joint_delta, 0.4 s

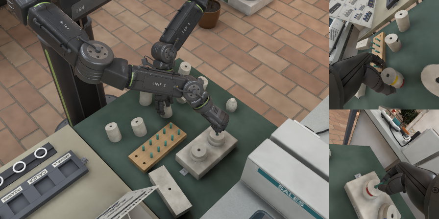R joints 74 6 -104 51 57 -37 48, 666 11 104, 3 2 -100, 95 32 4, 0, tips 13 32 104, 14 48 105, 5 38 53, -9 36 47, -18 35 42. L joints 77 24 -116 104 40 -43 43, 435 0 66, 4 19 -98, -50 85 14, 62, tips 13 -2 105, 20 -77 105, 5 -77 105, -8 -34 56, -18 -33 50. Torso joints 756. Base. Camera 998 -637 1067, -42 48 -77, 76 66 0

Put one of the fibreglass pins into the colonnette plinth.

R488492500478499512492500t501509497i501492497m500499501r500500500l500500500 L486499498486488510499501t500500500i500500500m500500500r500500500l501500500 B500500500
